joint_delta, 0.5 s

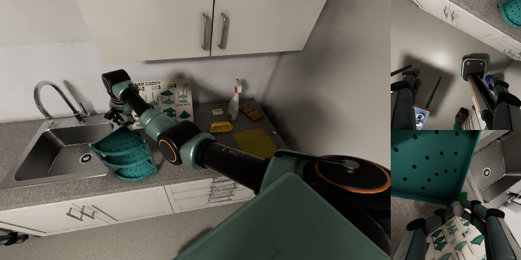R joints 62 -17 42 -2 -89 -26, 716 -27 280, 24 17 -96, 73 61 29, 11, tips 0 -13 143, 12 16 146, -12 15 146. L joints -15 129 129 -68 54 -53, 380 352 349, 0 0 -100, 0 -100 0, 126, tips 0 75 145, 12 -74 147, -12 -74 147. Torso joints 934. Base. Head -32 48. Camera 121 -40 784, 57 -36 -74, -53 -85 0

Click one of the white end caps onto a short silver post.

R502500496501502501519t500487501i500509500m500509500 L499502500501498500500 B500500500 E500500
